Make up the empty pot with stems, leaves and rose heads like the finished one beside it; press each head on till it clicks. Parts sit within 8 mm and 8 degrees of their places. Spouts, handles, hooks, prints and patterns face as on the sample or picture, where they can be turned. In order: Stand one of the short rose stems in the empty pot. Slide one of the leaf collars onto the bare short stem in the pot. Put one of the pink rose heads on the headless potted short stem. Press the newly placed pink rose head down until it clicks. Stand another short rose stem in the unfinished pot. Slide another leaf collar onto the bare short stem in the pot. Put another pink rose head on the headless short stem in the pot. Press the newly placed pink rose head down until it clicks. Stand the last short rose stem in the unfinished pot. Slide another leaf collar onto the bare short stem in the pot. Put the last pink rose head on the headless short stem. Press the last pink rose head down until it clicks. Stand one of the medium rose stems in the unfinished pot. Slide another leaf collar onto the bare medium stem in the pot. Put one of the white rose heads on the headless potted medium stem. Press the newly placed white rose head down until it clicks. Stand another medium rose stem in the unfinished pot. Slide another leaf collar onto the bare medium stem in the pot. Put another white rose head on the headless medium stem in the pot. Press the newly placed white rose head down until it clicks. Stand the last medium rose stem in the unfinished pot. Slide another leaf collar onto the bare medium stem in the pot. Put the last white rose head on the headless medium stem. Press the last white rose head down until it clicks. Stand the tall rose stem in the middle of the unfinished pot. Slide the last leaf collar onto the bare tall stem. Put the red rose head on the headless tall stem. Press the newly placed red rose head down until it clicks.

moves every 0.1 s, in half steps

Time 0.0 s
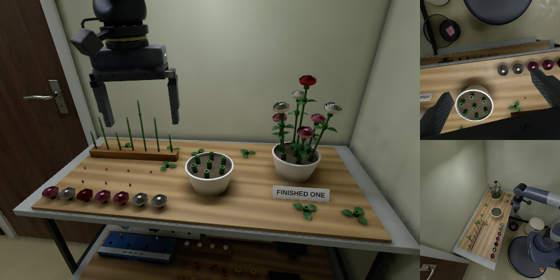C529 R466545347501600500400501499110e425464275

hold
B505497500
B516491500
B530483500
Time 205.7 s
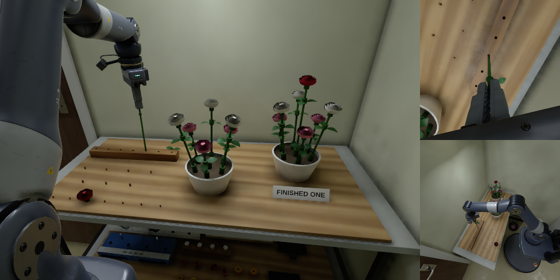C529 R436569434500600499450500586005e435487352

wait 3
R501480497
R501456497
R500428496
R504410494
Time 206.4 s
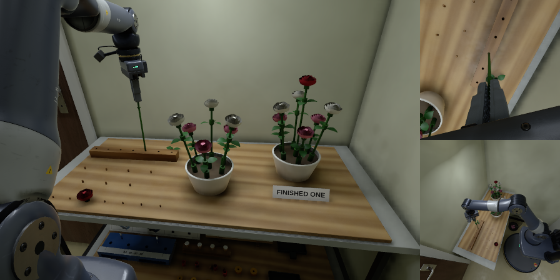C529 R436561434500600500450500586005e435485350

R519404483
R536410473
R551418462502500499500
R561428455
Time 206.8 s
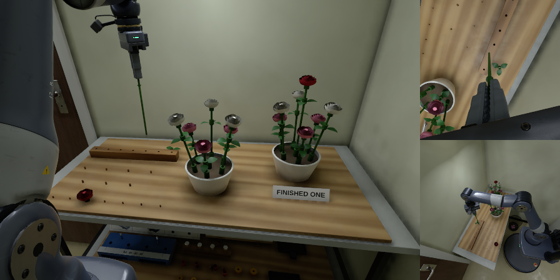C529 R441543430500600500450500586005e437480343

R568434447
R572442446
R574448445499500498500
R576450444501500497500
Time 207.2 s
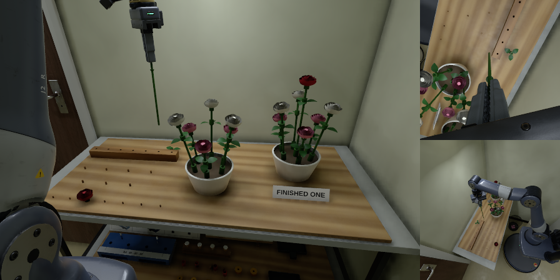C529 R458528418500600501450500586005e442475334

R578452443
R579456443
R579466443
R581474442499500498500
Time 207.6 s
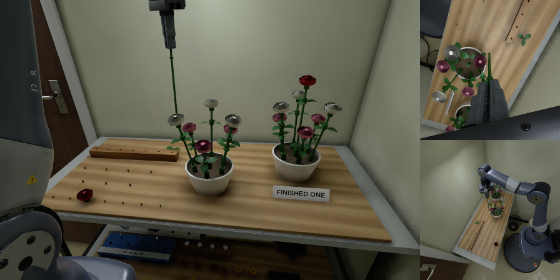C529 R475519406501600501450499586004e446471325

R581492442501500497500
R579514443
R567542450
R552568464
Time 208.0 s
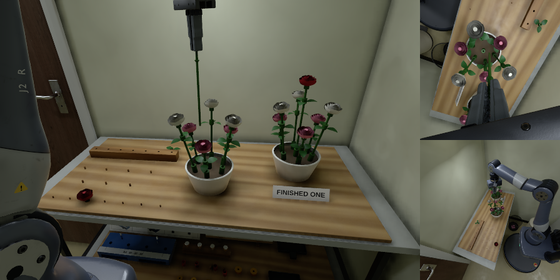C529 R492522394501600502450499586005e449469318

R532580479
R515574489501500497500
R505556496
R501534497
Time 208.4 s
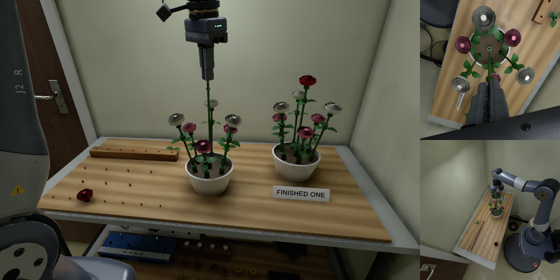C529 R496538390503600502449499586005e450469317

R500516500
hold
hold
R499498498
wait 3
R498500501
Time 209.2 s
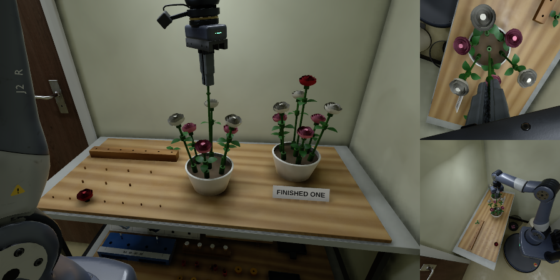C529 R496540390503600502450500586005e450469317

hold
hold
hold
R496514495
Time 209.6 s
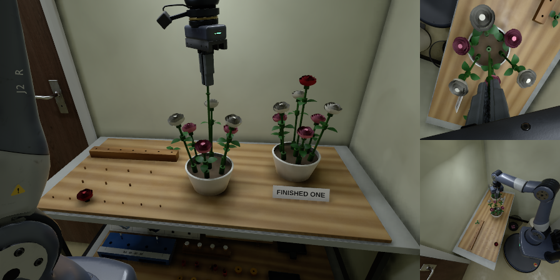C529 R496540391503600502450499586005e450469317

R493530494
R494534496
R499528498
R499522498
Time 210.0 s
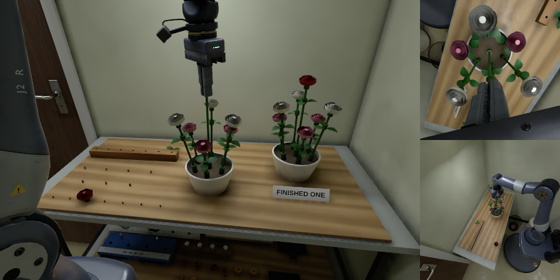C529 R495547390503600502449500586005e450469317

R499514498
R499506498
hold
hold
R502512499
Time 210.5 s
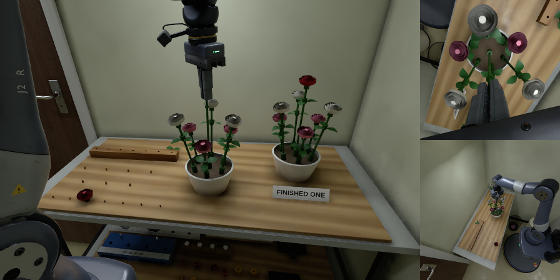C529 R495548390503600502449499586005e450469318

R502526499
R502526499
R500518500
R500510500
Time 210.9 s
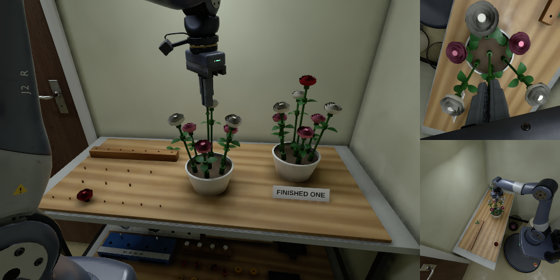C529 R495553390503600502449499586005e451470319

R499504498498500501517
hold
hold
hold
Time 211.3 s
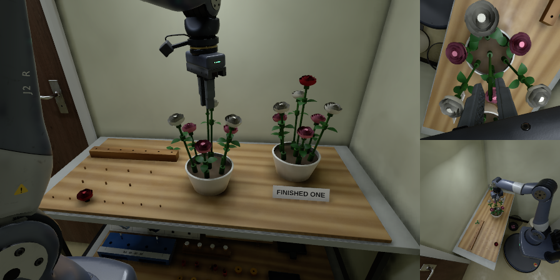C529 R495554390502600501449500586022e451470319

hold
hold
hold
hold
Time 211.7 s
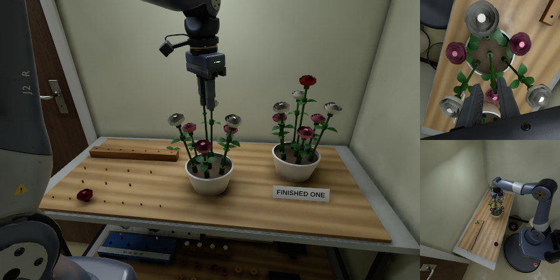C529 R495554390502600501449500586022e451470319

R500480500
R500458500
R498442501
R494442505
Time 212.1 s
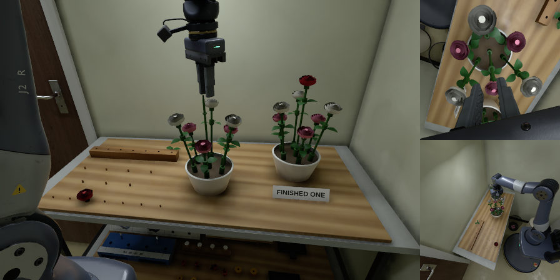C529 R495545391502600502450500586022e450469318

R480462524
R466490546500500500503
R454520564
R448538574
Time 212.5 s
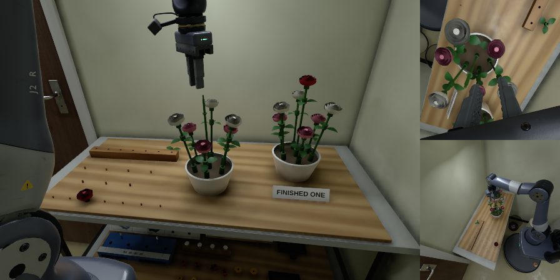C529 R487544402502600501450500586025e450471323

R444546575501500502500
R446550575
R447554572
R447558572499500503500
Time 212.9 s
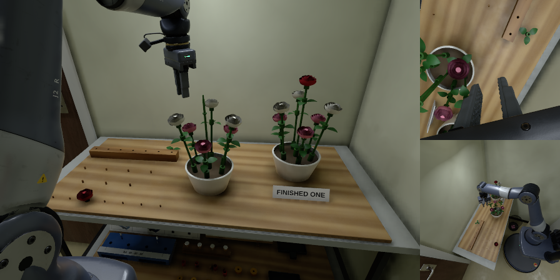C529 R476554416502600501450500586025e449477336

R449562571
R453566567
R457570561
R459578556
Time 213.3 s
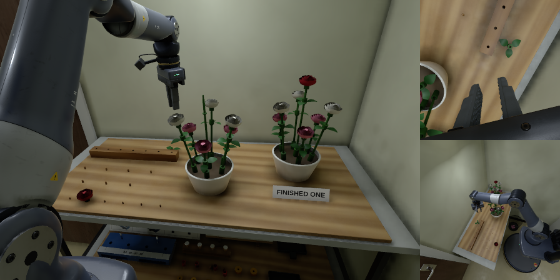C529 R466569431501600500450500586025e447487351

R463584549
R469588543501500502500
R476594535
R481598526
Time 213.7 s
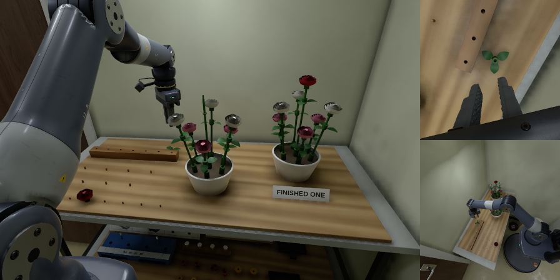C529 R458592442500600500450500586025e446499362

R488592516
R493580508
R497558503
R498536501
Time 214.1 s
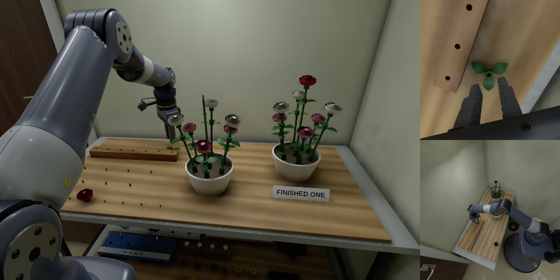C529 R457607444500600500450500586025e446508368

R499516498
hold
hold
R502496499
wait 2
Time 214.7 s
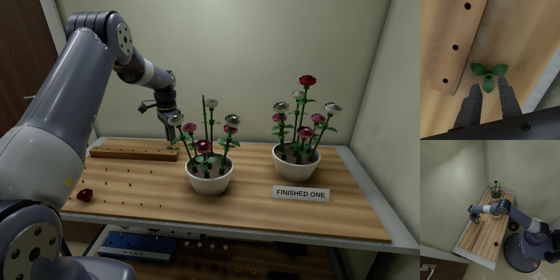C529 R457609443500600500450500586025e446509369

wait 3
R498508496
R498520495
R496526495
R498526495
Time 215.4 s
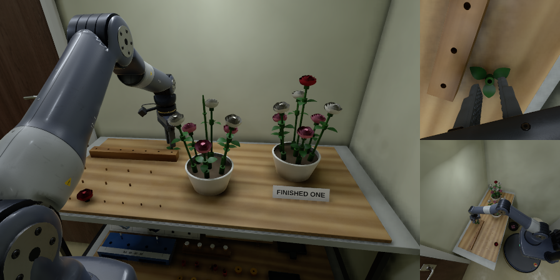C529 R456612443500600500449500586025e446511370

R498520496
R501512497
R500504500
hold
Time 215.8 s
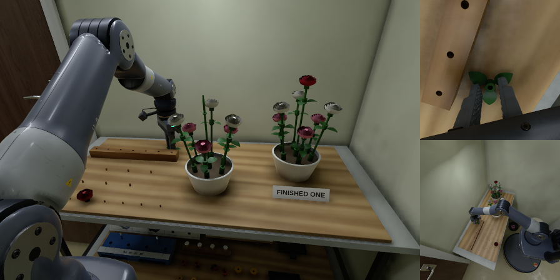C529 R456616443500600500449500586025e446512370

hold
R501498497500500500484
hold
hold
